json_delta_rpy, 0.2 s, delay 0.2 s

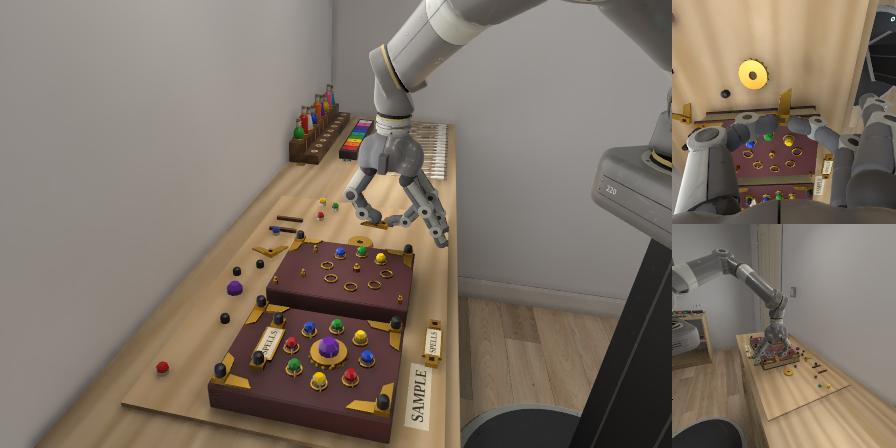R 422 -257 94, 0 -1 -100, -83 55 -1, 10, tips 0 -19 158, 30 104 172, 0 14 160, -30 110 168. Base. Camera 707 467 502, -22 -85 -47, -97 24 3

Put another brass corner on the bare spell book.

{"arm": {"position": {"x": 9.2, "y": 49.5, "z": 0.8}, "rotation": {"roll": 0.1, "pitch": -0.2, "yaw": 2.2}, "grip": 0.00, "thumb": {"thumb_x": 0.0, "thumb_y": 1.1, "thumb_z": 0.1}, "index": {"index_x": 0.0, "index_y": -2.3, "index_z": 1.9}, "middle": {"middle_x": 0.0, "middle_y": -1.0, "middle_z": -1.0}, "ring": {"ring_x": 0.0, "ring_y": -4.6, "ring_z": 2.0}}}
